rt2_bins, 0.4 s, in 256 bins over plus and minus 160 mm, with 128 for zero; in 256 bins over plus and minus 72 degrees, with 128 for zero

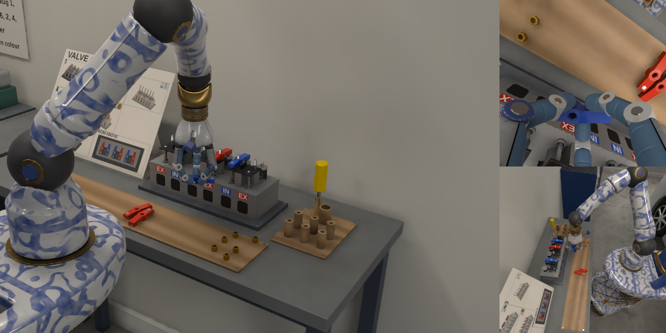R 438 -55 117, 0 -1 -100, -1 100 -1, 18, tips 0 -17 146, 11 5 146, -19 11 147. Base. Camera -567 -798 737, 78 46 -43, 52 -85 4

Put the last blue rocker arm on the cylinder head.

0 174 152 154 128 128 41 248 128 128 128 128 128 128 128 128 128 128 128 128
